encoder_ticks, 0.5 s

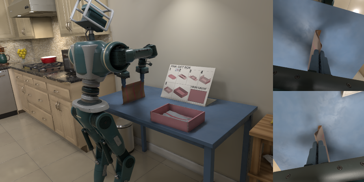R joints 90 -3 -105 60 100 -73 -119, 516 72 959, 0 8 -100, 1 -100 -8, 3. L joints 73 27 -88 126 71 -100 99, 312 71 959, 8 10 -99, -1 100 9, 3. Torso joints 456. Base. Camera -702 -1204 1374, 64 72 -28, 73 -68 -7
3076,2017,857,2727,3188,1215,689,3,2879,2350,1045,3487,2852,905,3172,3,456,0,0,2048

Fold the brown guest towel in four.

3030,2153,846,2845,3160,1315,665,2,2888,2187,944,3342,2838,923,3220,1,456,0,0,2048
